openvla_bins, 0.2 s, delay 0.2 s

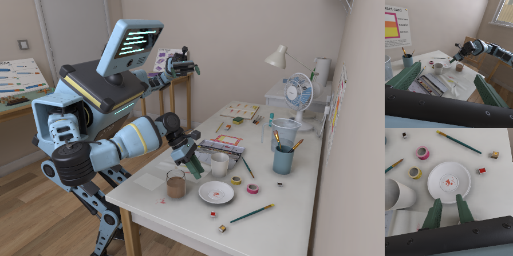R 23 159 876, 53 83 17, -30 37 -88, 30. L -28 -272 1227, 21 55 -81, -98 14 -16, 110. Base. Camera 573, -1 -92 -39

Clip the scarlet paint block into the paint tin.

135 152 101 129 124 126 70 128 128 128 128 128 128 255 128 128 128
